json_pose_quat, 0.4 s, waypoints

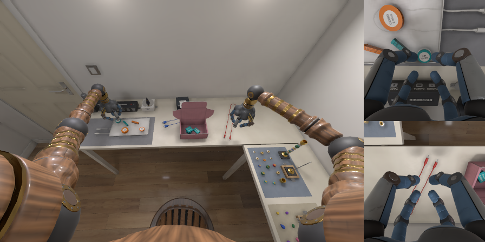R 697 -350 185, 0 0 -100, 63 78 0, 35, tips 0 -28 179, 27 0 179, 0 27 179, -27 0 179. L 768 619 84, -1 0 -100, -78 62 0, 50, tips 0 35 179, 34 0 179, 0 -34 178, -35 0 178. Base. Camera 113 7 944, 60 5 -80, 8 -100 0
{"right": {"position": [0.697, -0.350, 0.185], "rotation": [0.000, -0.334, -0.943, 0.000], "gripper": 0.035, "thumb": [0.000, -0.028, 0.179], "index": [0.027, 0.000, 0.179], "middle": [0.000, 0.027, 0.179], "ring": [-0.027, 0.000, 0.179]}, "left": {"position": [0.768, 0.619, 0.084], "rotation": [0.003, 0.434, -0.901, 0.000], "gripper": 0.050, "thumb": [0.000, 0.035, 0.179], "index": [0.034, 0.000, 0.179], "middle": [0.000, -0.034, 0.178], "ring": [-0.035, 0.000, 0.178]}, "base": [0.000, 0.000, 0.000]}

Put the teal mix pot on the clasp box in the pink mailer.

{"right": {"position": [0.698, -0.350, 0.185]}, "left": {"position": [0.768, 0.620, 0.032], "rotation": [0.002, 0.434, -0.901, -0.001], "thumb": [0.000, 0.035, 0.178], "index": [0.035, 0.000, 0.179], "middle": [0.000, -0.035, 0.178], "ring": [-0.035, 0.000, 0.179]}}
